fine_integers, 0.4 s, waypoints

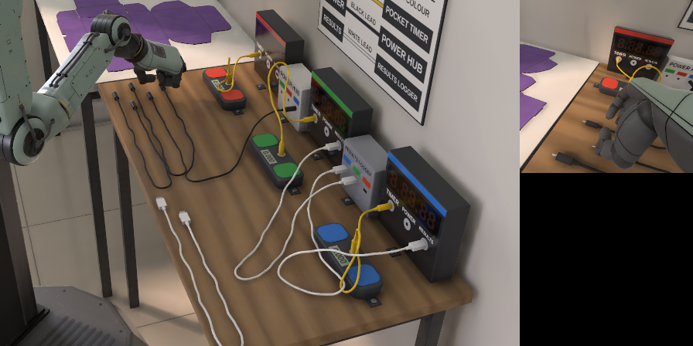R 93 493 819, -29 31 -91, 72 70 1, 8, tips 22 37 128, 24 76 130, 8 52 89, -13 48 80. Base. Camera 1005 -902 1702, -34 75 -57, 90 43 4
9263,49265,81906,-10620,-25198,-2449,835,2225,3690,12828,2353,7626,12998,834,5244,8944,-1326,4833,7967,0,0,0

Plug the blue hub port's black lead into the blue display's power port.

8051,49423,81599,-10000,-25226,-2232,856,2301,3732,12834,2349,7541,13019,832,5245,8954,-1322,4876,7907,-4,0,1
